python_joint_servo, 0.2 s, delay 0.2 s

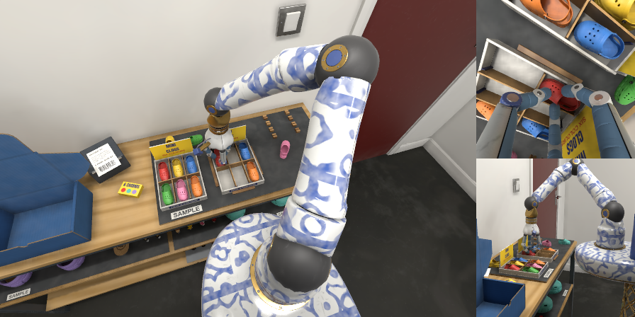R joints 39 47 58 116 -52 48 48, 471 55 55, 0 5 -100, 100 1 0, 21, tips 0 -16 145, 18 8 146, -18 8 146. Torso joints 540. Base. Head -17 56. Camera 8 130 733, 53 -16 -83, -29 -96 0
arm.servo_j([0.683, 0.815, 1.018, 2.018, -0.902, 0.838, 0.844])
arm.gripper.move(0.021)
arm.move_thumb(0.000, -0.016, 0.145)
arm.move_index(0.018, 0.008, 0.146)
arm.move_middle(-0.018, 0.008, 0.146)
torso.move(0.540)
base.move(0.000, 0.000, 0.000)
head.move(-0.299, 0.978)

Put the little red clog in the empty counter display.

arm.servo_j([0.678, 0.819, 1.010, 2.020, -0.910, 0.830, 0.850])
arm.gripper.move(0.033)
arm.move_thumb(0.000, -0.024, 0.147)
arm.move_index(0.021, 0.013, 0.147)
arm.move_middle(-0.021, 0.013, 0.147)
